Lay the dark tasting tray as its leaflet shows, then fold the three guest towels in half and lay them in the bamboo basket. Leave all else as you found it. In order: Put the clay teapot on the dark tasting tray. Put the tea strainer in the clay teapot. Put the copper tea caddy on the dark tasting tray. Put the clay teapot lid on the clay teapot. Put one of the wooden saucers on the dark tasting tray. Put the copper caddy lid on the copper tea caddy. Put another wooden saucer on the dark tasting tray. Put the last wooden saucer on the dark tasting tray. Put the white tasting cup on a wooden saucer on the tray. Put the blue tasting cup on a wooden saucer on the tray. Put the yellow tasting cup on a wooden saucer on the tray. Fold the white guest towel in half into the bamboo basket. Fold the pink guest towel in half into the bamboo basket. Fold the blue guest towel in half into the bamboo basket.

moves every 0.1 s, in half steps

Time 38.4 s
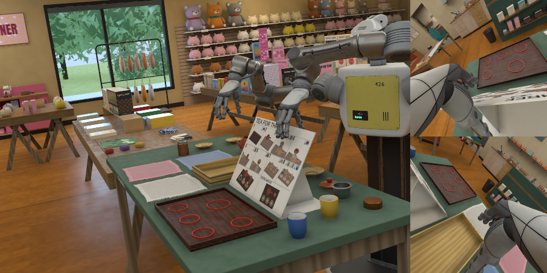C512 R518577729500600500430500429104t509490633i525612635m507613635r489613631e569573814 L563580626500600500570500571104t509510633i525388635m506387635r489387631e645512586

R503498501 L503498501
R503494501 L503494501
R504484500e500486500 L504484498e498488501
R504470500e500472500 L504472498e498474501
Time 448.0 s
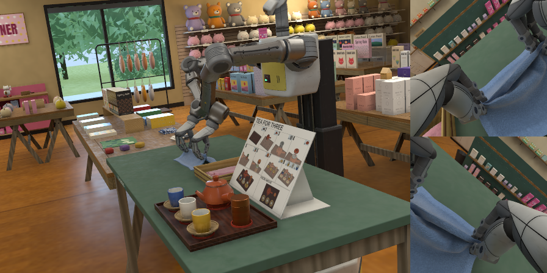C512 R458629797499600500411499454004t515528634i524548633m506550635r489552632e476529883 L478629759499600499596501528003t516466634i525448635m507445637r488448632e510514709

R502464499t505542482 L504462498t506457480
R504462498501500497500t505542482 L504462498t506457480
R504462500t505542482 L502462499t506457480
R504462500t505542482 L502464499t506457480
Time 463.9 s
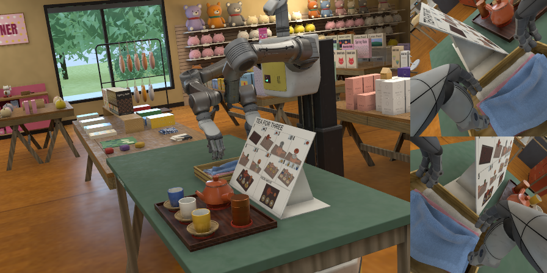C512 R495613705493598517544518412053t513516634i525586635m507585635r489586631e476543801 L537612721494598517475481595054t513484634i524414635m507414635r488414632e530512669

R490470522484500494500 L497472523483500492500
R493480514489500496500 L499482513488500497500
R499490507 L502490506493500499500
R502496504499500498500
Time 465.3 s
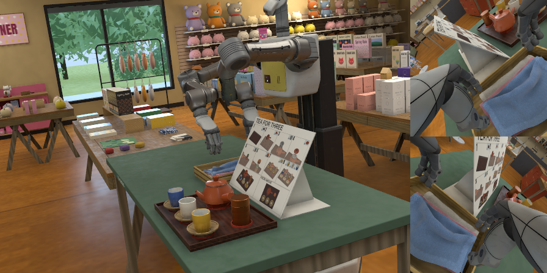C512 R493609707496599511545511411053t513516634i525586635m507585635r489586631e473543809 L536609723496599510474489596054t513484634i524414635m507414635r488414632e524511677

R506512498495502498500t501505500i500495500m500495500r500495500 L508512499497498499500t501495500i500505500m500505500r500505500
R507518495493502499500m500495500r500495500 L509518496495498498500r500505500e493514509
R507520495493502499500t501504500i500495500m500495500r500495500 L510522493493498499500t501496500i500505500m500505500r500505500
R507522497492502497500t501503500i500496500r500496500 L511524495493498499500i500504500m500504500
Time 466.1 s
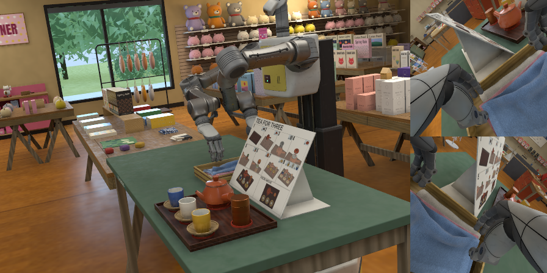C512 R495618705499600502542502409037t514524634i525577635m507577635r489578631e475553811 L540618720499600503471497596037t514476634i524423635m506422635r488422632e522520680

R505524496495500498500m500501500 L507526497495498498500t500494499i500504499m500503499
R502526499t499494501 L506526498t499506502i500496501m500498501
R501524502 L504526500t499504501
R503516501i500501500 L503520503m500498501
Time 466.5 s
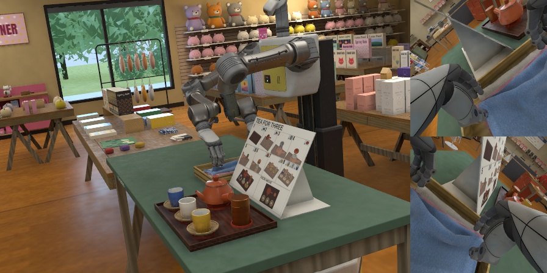C512 R496624704500600500543500409036t514525634i525576635m507577635r489578631e477557811 L541625719500600500470500595034t515474634i525424635m506423635r488422632e521525682

R503510501 L501512502i500499500
L501506502
hold
L503498501
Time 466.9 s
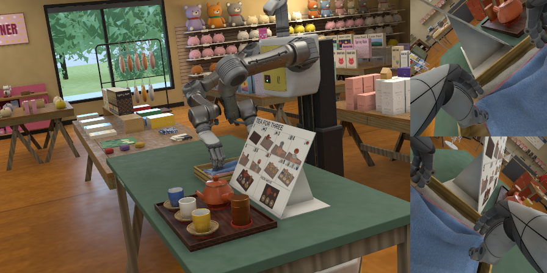C512 R496626704500600500542500409037t514524634i525577635m507577635r489578631e477558811 L541627719500600500470500596036t514475634i525423636m506423636r488422632e521527682

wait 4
L502498499
hold
hold
hold
R501504502 L501504502
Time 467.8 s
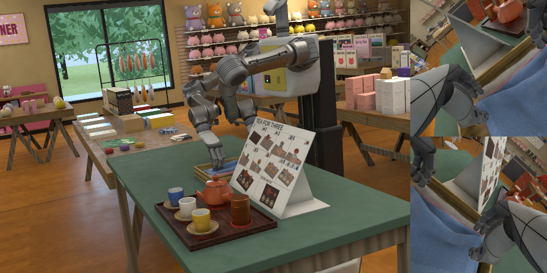C512 R496626704500600500542500409037t514524634i525577635m507577635r489578631e477558811 L541627719500600500470500596036t514475634i525423636m506423636r488422632e521527682

R501508502 L501508502
R503510503 L501510502
R503508503 L503508501
Re500498496 L503504501
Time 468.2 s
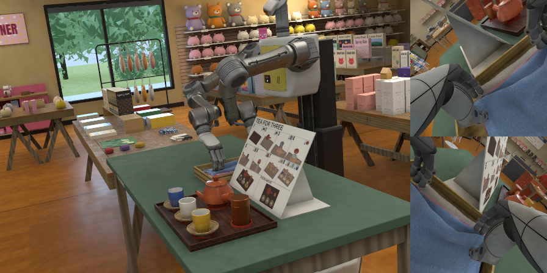C512 R496628704500600500542500409037t514524634i525577635m507577635r489578631e478559811 L541629719500600500470500595036t514475634i525423636m506423636r488422632e521529682

R501500502
hold
hold
Rt500501500i500499500m500498500r500498500 Lt500498500i500502500m500502500r500503500
Rt501505500i500496500m500495500r500495500 Lt501495500i500505500m500505500r500506500
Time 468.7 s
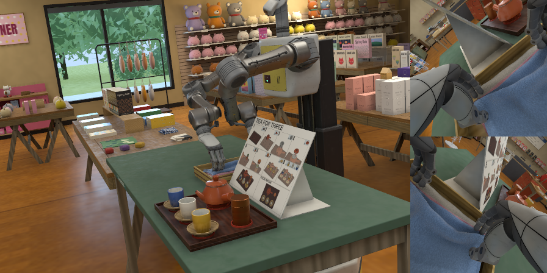C512 R496628704500600500542500409037t514524634i525577635m507577635r489578631e478558811 L541630719500600500470500596036t514475634i525423636m506423636r488423632e521529682

Lt501495500i500505500m500505500
Ri500496500m500495500r500495500 Lt501495500i500505500m500506500r500506500
Rt501503500i500496500m500495500r500495500 Lt501496500i500505500m500506500r500506500
Rt500503500i500496500m500495500r500495500 Lt501496500i500505500m500506500r500506500
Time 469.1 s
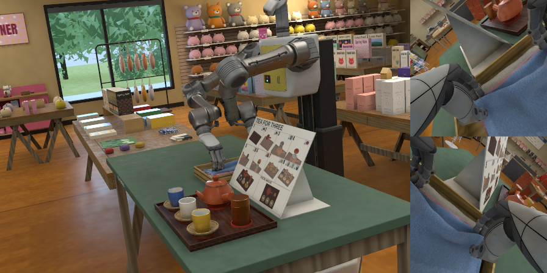C512 R496628704500600500542500409026t515529634i525572635m507571635r489571631e478558811 L541630719500600500470500596023t515469634i525430636m506430636r488430632e521529682

Rt501503500i500496500m500495500r500495500 Lt501496500i500506500m500506500r500506500
Rt501503500i500496500m500495500r500495500 Lt501496500i500506500m500506500r500506500
Rt501503500i500496500m500495500r500495500 Lt501496500i500506500m500506500r500506500
Rt501503500i500496500m500495500r500495500 Lt501496500i500506500m500506500r500506500
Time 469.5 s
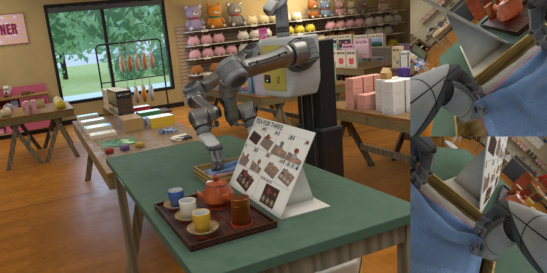C512 R496628704500600500542500409018t516532634i525568635m506565635r489566631e478558811 L541630719500600500470500596013t516465634i525436636m506437636r488437632e521529682

Rt501504500i500496500m500495500r500495500 Lt501495500i500506500m500506500r500506500
Ri500496500m500495500r500495500 Lt501495500i500506499m500506499r500506499
Rt501504500i500495500m500495500r500495500 Lt501495500i500507499m500507499r500506499
Rt501503500i500495500m500495500r500495500 Lt501494500i500506499m500507499r500505500
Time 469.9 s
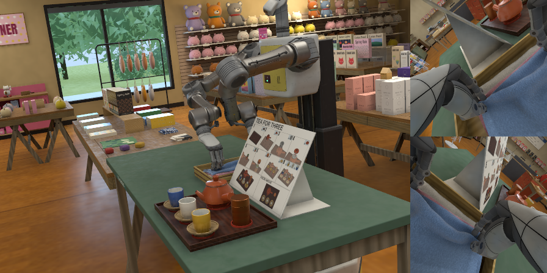C512 R496628704500600500542500409008t516537634i525563635m506559636r489559631e478558811 L541629719500600500470500596003t516462635i525442636m507443636r488444631e521529682

Rt501504500i500495500m500494500r500495500 Lt501493499i500506499
Rt501504500i500495500m500494499r500495500 Lt501488497i499505498m499505498
Rt501505500i500495500r500496500 Lt503472489i496514494m499510494
Rt501506500i500494500 Lt506459480i494521490m499514492
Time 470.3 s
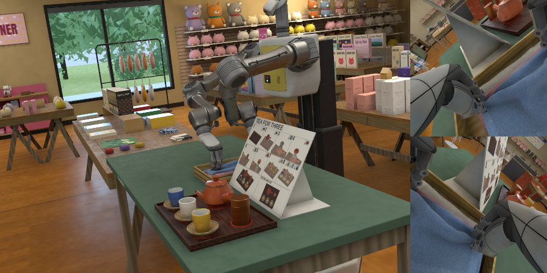C512 R496628704500600500542500409002t516538635i525557636m507555637r489553632e478558811 L541629719500600500470500596000t517461636i525445636m507444637r488448632e521529682

Rt501503499i499496499m500497498 Lt506456476i493524488m499516491
Rt502519494i497490496m499491496 Lt506456477
Rt504534485i495483492m499487494 Lt506456477m496515492
Rt506545477i495479489m498485492 Lt506457477
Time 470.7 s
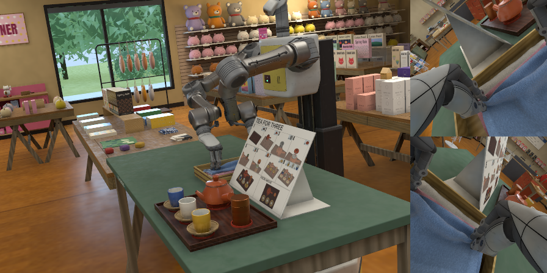C512 R496628704500600500542500409000t516538635i524552635m507554636r489552631e478558811 L541629719500600500470500596000t517460635i526446636m505446636r488448632e521529682

Rt506545477 Lt506457477
Rt506544477i494481490 Lt506457477m497514492
Rt506543478i494479489 Lt506457477
Rt506542477 Lt506457477
Rt506542477 Lt506457477
Rt506542477 Lt506458477
Rt506542477 Lt506458477
Rt506542477 Lt506458477
Rt506542477 Lt506458477
Rt506542477 Lt506458477
Rt506542477 Lt506458477
Rt506542477 Lt506458477
Rt506542477 Lt506458477
Rt506542477 Lt506458477
Rt506542477 Lt506458477
Rt506542477 Lt506458477
Rt506542477 Lt506458477
Rt506542477 L501498502t506458477
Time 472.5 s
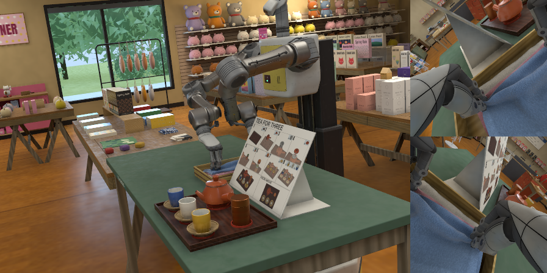C512 R496628704500600500542500409000t517541635i525553635m508554637r489552631e478558811 L541629719500600500470500596000t517459635i526446636m509446636r488448632e521529682

R502492504t506542477 L502492504t506458477
R502486504t506542477 L501486506t506458477
R501482506t506542477 L499482507t506458477
R499480509t506542477 L498478510t506458477
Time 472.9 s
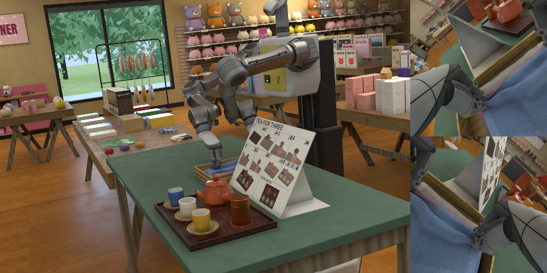C512 R496626704500600500542500409000t517541635i525553635m508554637r489552631e477557812 L541627720500600500470500596000t517459635i526446636m509446636r488448632e521527682

R498478510t506542477 L497476512t506458477
R498478512t506542477 L497476514t506458477
R498478512t506542477 L497478514t506458477
R498478510t506542477 L497478514t506458477
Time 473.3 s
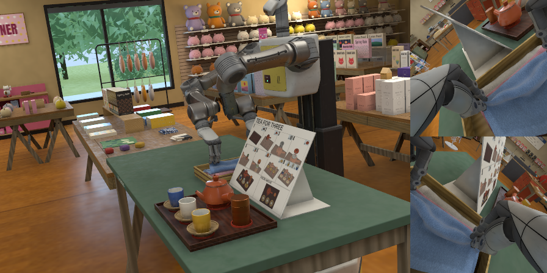C512 R495622706500600500542500409000t517541635i525553635m508554637r489552631e475555814 L540622722500600500470500596000t517459635i526446636m509446636r488448632e520524683

R498478510t506542477 L496478515t506458477
R497480512t506542477 L496480515t506458477
R498484510t506542477 L497484512t506458477
R501490506t506542477 L499490509t506458477
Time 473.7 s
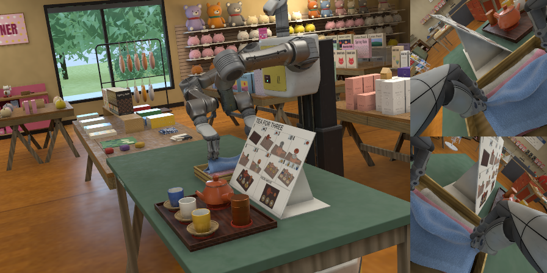C512 R494618708500600500542500409000t517541635i525553635m508554637r489552631e474553816 L538618725500600500470500596000t517459635i526446636m509446636r488448632e519521685

R502494504t506542477 L502494504t506458477
Rt506542477 L501498502t506458477
Rt506542477 Lt506458477
R501500502t506542477 Lt506458477
Rt506542477 Lt506458477
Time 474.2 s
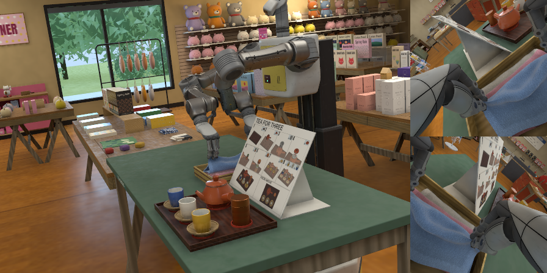C512 R494617708500600500542500409000t517541635i525553635m508555637r489552631e474553816 L538618725500600500470500596000t517459635i526446636m509446636r488448632e519521685

R504502498503500501500t506542477 L504502498503500501500t506458477
R506506493t506542477 L506506493505500502500t506458477
R508508488505500502500t506542477 L508510488505500502500t506458477
R509512485508500503500t506542477 L507512486508500503500t506458477
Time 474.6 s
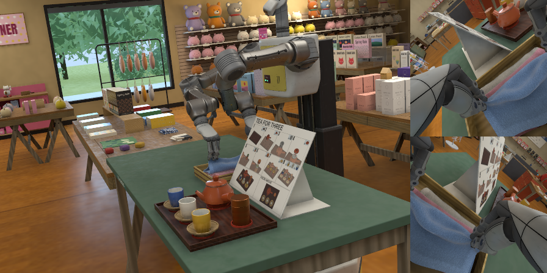C512 R494619707499600502543502410000t517541635i525553635m508554637r489552631e474553814 L539619724499600503470497595000t517459635i526446636m509446636r488448632e520521683

R509512485509502505500t506542477 L507512486509500505500t506458477
R508514488509502505500t506542477 L508512488508500503500t506458477
R506514489509500505500t506542477 L508514488508500503500t506458477
R507514491508498503500t506542477 L508516488508500503500t506458477e515496474
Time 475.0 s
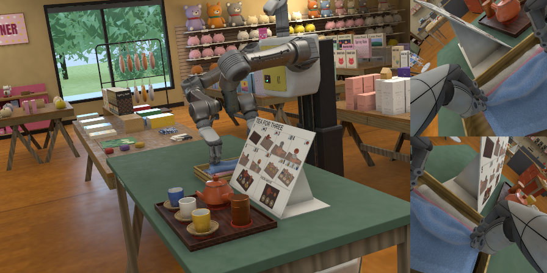C512 R495622704496600509542510410000t517541635i525553635m508554637r489552631e477552807 L540623721496599510471490595000t517459635i526446636m509446636r488448632e524522677

R507514491508500503500t506542477 L507516491508500503500t506458477e515500478
R507514491508500503500t506542477 L505514491508500503500t506458477
R506510493506500504500t506542478 L506512493508500503500t506458477
R505508496503500503500t506542478 L505508496t506458477
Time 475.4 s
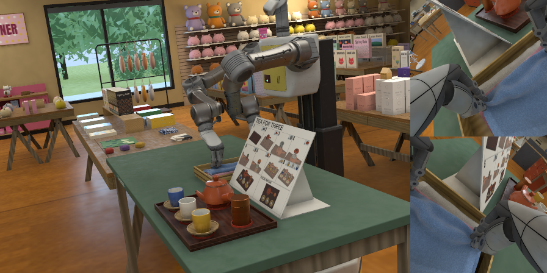C512 R496626702495599515542516411000t517541635i525553635m508554637r489552631e479552801 L541626719494599516471483594000t517459635i526446636m509446636r488448632e527523672

Rt506542477 Lt506458477
Rt506542477 Lt506458477
Rt506542477 Lt506458477
Rt506542477 Lt506458477
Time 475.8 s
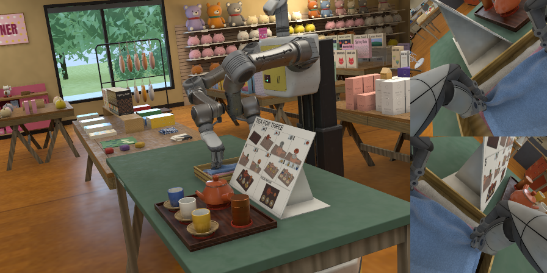C512 R496626702494599515542517411000t517541635i525553635m508554637r489552631e479552801 L541627719494599516471483594000t517459635i526446636m509446636r488448632e528523672

Rt506542477 Lt506458477
Rt506542478 Lt506458478i493523489
Rt503529487i496489495m498494495r500507501 Lt503471486i496513494m498505495r500493501
Rt499503496i500509500m499511498r500514501 Lt499498497i499492500m498487500r500485501
Rt497484499i501522500m499521499r500525500 Lt497517499i500477500m499479499r500472502
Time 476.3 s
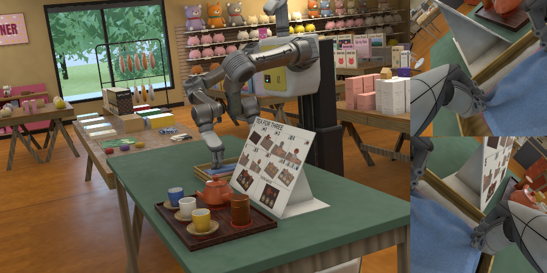C512 R496626702494599515542517411000t517541634i524556636m507558636r489558632e479552801 L541627719494599516471483594000t517458634i527444636m508442636r488442632e528523672

Rt497479500i500522500m499518499r500519500 Lt497521500i498476500m499483500r500482499
Rt497480501i500520499m499516500r500510499 Lt496521501i498480499m499484500
Rt499492501i500508500m500507500r500506499 Lt499508500i499493499m499493500r500496498
Rt500499500i500502500 Lt500501500
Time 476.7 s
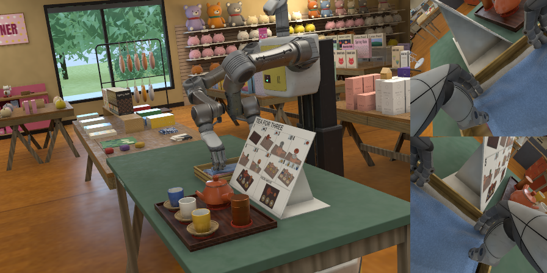C512 R496626702494599515542517411042t514521634i525580635m506579635r489576631e479552801 L541627719494599516471483594042t514479634i524420635m506421636r488423631e528523672

Rr500503500 Li500502500
hold
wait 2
R502496504 L501496502
hold
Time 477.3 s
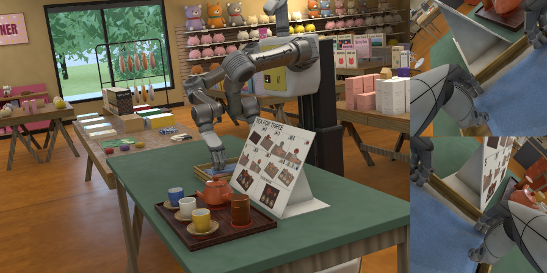C512 R497626702494599515542517411041t514522634i525579636m507579635r489580631e479552801 L541626719494599516471483594040t514478634i524422635m506421635r488421631e528523672

R501494502 L502496504
L502496504
R501494502 L501494502
R503494503 L503494501
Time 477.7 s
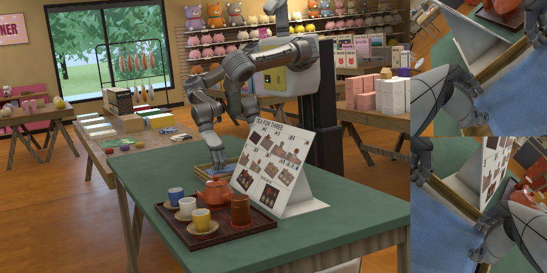C512 R496625702494599515542517411041t514522634i525579636m507579635r489580631e479552801 L541626719494599516471483594040t514478634i524422635m506421635r488421631e528522672

R503492503 L503494501
hold
hold
hold
hold
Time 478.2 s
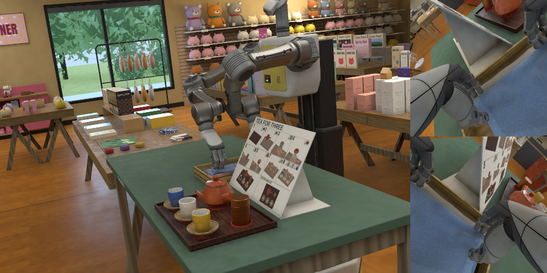C512 R497625702494599515542517411041t514522634i525579636m507579635r489580631e479551801 L541625719494599516471483594040t514478634i524422635m506421635r488421631e528522671

R501488502 L502488504
R502476504 L502476504
R499466507 L499466507
R497462512497500499500 L496460511496500500500
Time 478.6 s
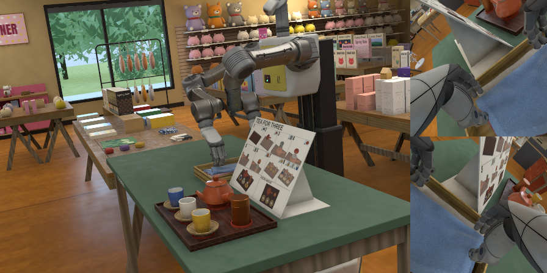C512 R496621702494599515542517411041t514522634i525579636m507579635r489580631e478549802 L541621719494599516471483594040t514478634i524422635m506421635r488421631e528519671

R494460516495500498500e483480522 L494460516493500499500
R491460519492500497500e481480528 L493460518492500497500
R490462522491500495500 L490462522491500495500
R491466524491500495500 L490464522491500495500
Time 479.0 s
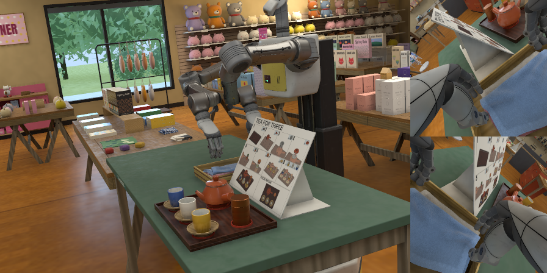C512 R495613705496599510542511410041t514522634i525579636m507579635r489579631e474545808 L539612722496599511471489595040t514478634i524422635m506421635r488421631e525513676

R493474520492500497500 L493474520492500497500
R496482515 L496484515
L499492507
R501496502500500500500
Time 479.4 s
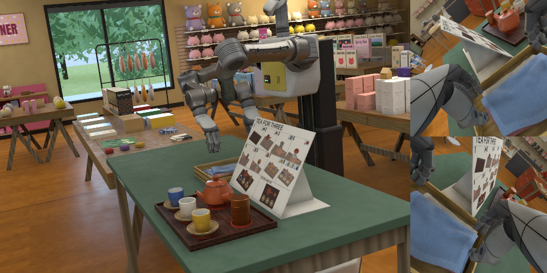C512 R493609708497600506542507410041t514522634i525579636m507579635r489579631e472545813 L538609725497600507470493595040t514478634i524422635m506421635r488421631e522511680

hold
hold
R491492519497508499500t500498500i500502500m500502500r500502500 L495492509497508499500t500502500i500498500m500498500r500498500
R476486536497514499500t499495500i500505500m500505500r500505500 L489486515497516499500t499505500i500494500m500495500r500494500
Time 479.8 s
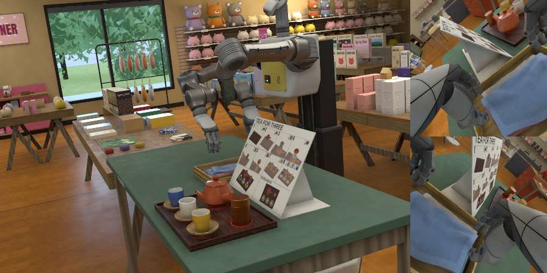C512 R492608709498600506540506409041t514522634i525579636m507580635r489580631e471545815 L537608725498600507473493596041t514478634i524421635m506421635r488420631e522511681

R463480557497522499500t499492500i500508500m500508500r500509500 L482478523496522500500t499508500i500491500m500492500r500491500
R456476571497528499500t498490500i500510500m500510500r500510500 L477474527496526500500t498510500i500489500m500490500r500490500
R454474576496530500500t498489500i500511500m500511500r500511500 L473474529496530500500t498511500i500489500m500489500r500489500
R456472575496530500500t498489500i500511500m500511500r500511500 L472474527496530500500t498511500i500489501m500489500r500489500e485464537
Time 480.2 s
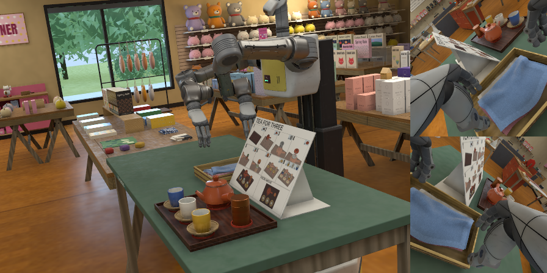C512 R483603723499600503522503402063t512512634i525591636m507591635r489591631e469545832 L532603730500600504491496600063t512489634i524409635m506409635r488409631e518506688

R456472575497530499500t498489500i500511500m500511500r500511500 L472472525496530500500t498511500i500489501m500489500r500489500
R458474575497528499500t498489500i500511500m500511500r500511500 L473474523496530500500t498511500i500489500m500489500r500489500
R460474574496528500500t498489500i500511500m500511500r500511500 L470474522496530502500t498511499i500490499m500489499r500489500
R461476576498530501500t498489499i500510499m500511500r500510500 L467474519498530501500t498511499i500493500m500489500r500491500
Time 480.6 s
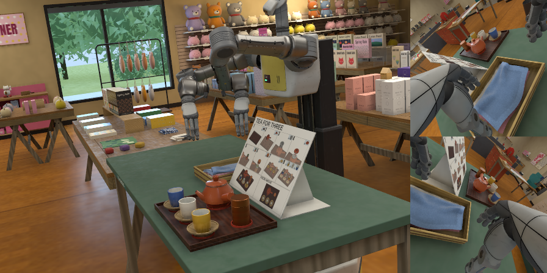C512 R474598739500600500500500400092t510497634i525606636m507605635r489606632e469544852 L526598735500600501514499599092t510503634i525395636m506395635r488394632e516498696

R462480573500532500500r500507500 L467480514498530501500i500495500r500493500
R462484569500532500500i500503499 L466484508499532503500i500496499
R464488568500532500500 L466486506501532502500
R466488569500532500500i500501500e517488560 L465486504500532500500
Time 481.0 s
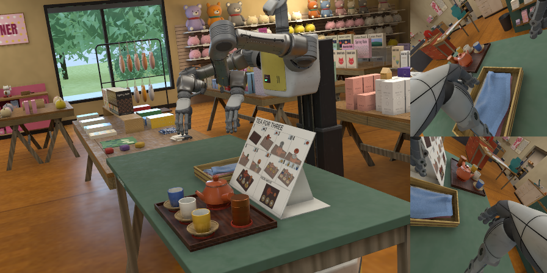C512 R465594755500600499476499403104t509490633i525612635m507612635r489613632e473543868 L518594738500600500537500593104t509510633i524391636m506388636r488387632e517492697

R468486568503532501500 L462486503500532500500
R470486567503530501500 L460486504501532502500
R473486568500530500500 L456486504501532502500
R473488570500532500500 L454486504501530502500
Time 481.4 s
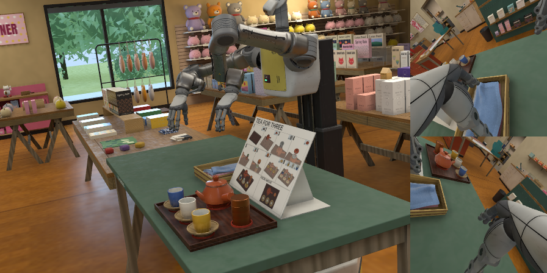C512 R458591770500600499454499411104t509490633i525612635m507612635r489613632e478540882 L508591739501600500558500581104t509510633i524392636m506388636r488387632e520487696

R477488569502532499500 L454486504501530502500
R478486566502532499500 L451486503501532502500
R480486565501532502500 L450486504501532502500
R484488564503530501500 L450486504501530502500
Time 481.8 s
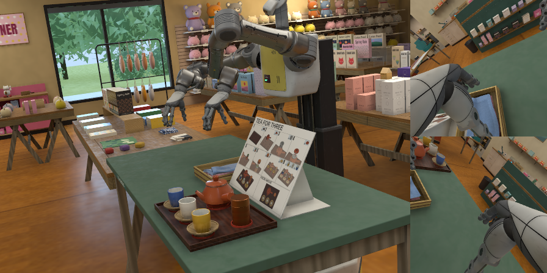C512 R453589783500600499436499423104t509490633i525612635m507612635r489613632e483538893 L498589740500600500574500568104t509510633i524392636m506388636r488387632e522483693

R490488552502524499500 L459488505500524500500
R493492535502516499500 L470492502501516502500
R498494516501508502500 L487496499503508501500
L497498499
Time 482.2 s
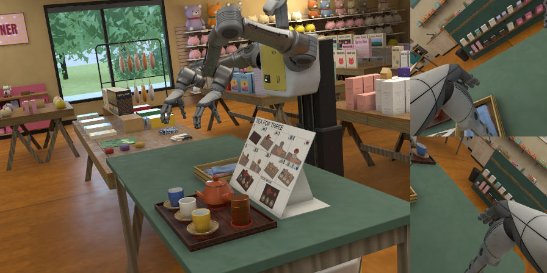C512 R450587794500600500424499434104t509490633i525612635m507612635r489613632e487535898 L490587741500600500584500555104t509510633i524392636m506388636r488387632e524481690

hold
hold
hold
hold
R503498497 L504500498
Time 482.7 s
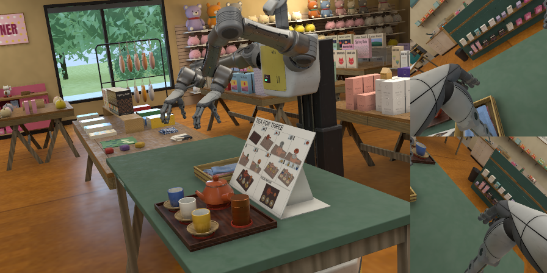C512 R451587794499600500424499435104t509490633i525612635m507612635r489613632e487535898 L490587741500600500584500555104t509510633i524392636m506388636r488387632e524481690

R505498496 L506500498
hold
R504498498
hold
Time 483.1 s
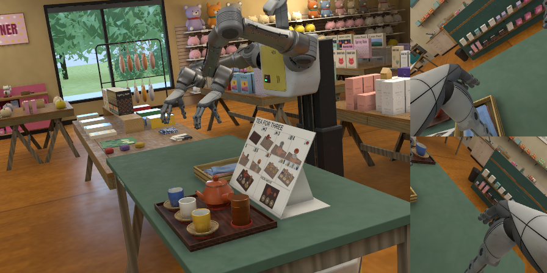C512 R451587793499600500424499434104t509490633i525612635m507612635r489613632e487535898 L490587741500600500584500555104t509510633i524392636m506388636r488387632e524482690

hold
hold
hold
hold
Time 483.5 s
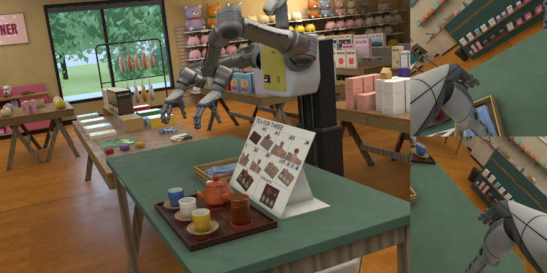C512 R451588793499600500424499434104t509490633i525612635m507612635r489613632e487535898 L490587741500600500584500555104t509510633i524392636m506388636r488387632e524482690

hold
